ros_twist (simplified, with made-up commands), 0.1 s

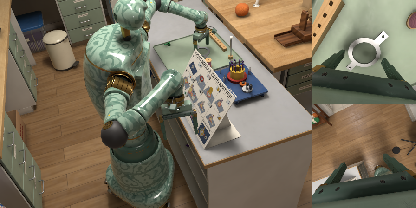R 344 -399 283, 10 -41 -91, -96 -26 1, 110. L 387 541 40, 0 0 -100, -55 -83 0, 110. Base. Camera 482 -1248 1241, -18 71 -68, 98 13 -12

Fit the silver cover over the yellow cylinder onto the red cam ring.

right_twist: {linear: {x: 0.000, y: 0.000, z: 0.000}, angular: {x: 0.00, y: 0.00, z: 0.00}}
right_gripper: {position: 0.110}
left_twist: {linear: {x: 0.001, y: -0.008, z: -0.055}, angular: {x: 0.00, y: 0.00, z: 0.00}}
left_gripper: {position: 0.110}
cmd_vel: {linear: {x: 0.000, y: 0.000}, angular: {z: 0.00}}
